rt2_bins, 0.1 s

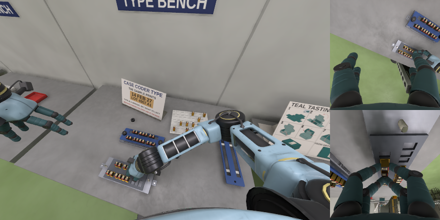R 299 112 47, 18 45 -88, -91 41 3, 10, tips 19 -13 130, 19 14 130, -19 4 131, -19 -6 131. L 382 341 316, 0 0 -100, 0 -100 0, 112, tips 19 66 131, 19 -66 131, -19 -66 131, -19 66 131. Base. Camera 131 -11 620, 66 -11 -74, -17 -99 0

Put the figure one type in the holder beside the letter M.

0 128 128 128 128 128 128 255 128 121 132 128 141 134 128 141 137 128 114 136 128 128 128 128 128 128 0 128 128 128 128 128 128 128 128 128 128 128 128 128 128 128
